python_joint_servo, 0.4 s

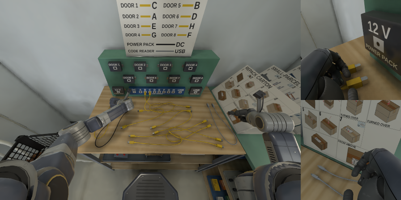R joints 102 50 -78 113 33 -73 90, 449 -468 172, 59 27 -76, 23 -96 -16, 14, tips 17 26 106, 17 68 107, 7 44 74, -10 41 66, -22 39 59. L joints 24 53 -84 56 -4 -80 136, 656 279 7, 50 14 -85, -16 -96 -25, 11, tips 17 -29 106, 18 -65 108, 6 -43 74, -10 -40 66, -21 -39 60. Torso joints 605. Base. Head 0 48. Camera 112 0 645, 67 0 -74, 1 -100 0
right.servo_j([1.777, 0.867, -1.358, 1.968, 0.578, -1.273, 1.579])
right.gripper.move(0.014)
right.move_thumb(0.017, 0.026, 0.106)
right.move_index(0.017, 0.068, 0.107)
right.move_middle(0.007, 0.044, 0.074)
right.move_ring(-0.010, 0.041, 0.066)
right.move_little(-0.022, 0.039, 0.059)
left.servo_j([0.421, 0.922, -1.475, 0.971, -0.062, -1.403, 2.375])
left.gripper.move(0.011)
left.move_thumb(0.017, -0.029, 0.106)
left.move_index(0.018, -0.065, 0.108)
left.move_middle(0.006, -0.043, 0.074)
left.move_ring(-0.010, -0.040, 0.066)
left.move_little(-0.021, -0.039, 0.060)
torso.move(0.605)
base.move(0.000, 0.000, 0.000)
head.move(0.006, 0.834)

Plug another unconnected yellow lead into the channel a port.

right.servo_j([1.776, 0.868, -1.358, 1.967, 0.578, -1.274, 1.580])
right.gripper.move(0.015)
right.move_thumb(0.017, 0.026, 0.107)
left.servo_j([0.412, 0.916, -1.474, 0.951, -0.066, -1.390, 2.383])
left.gripper.move(0.003)
left.move_thumb(0.018, -0.034, 0.106)
left.move_index(0.019, -0.058, 0.108)
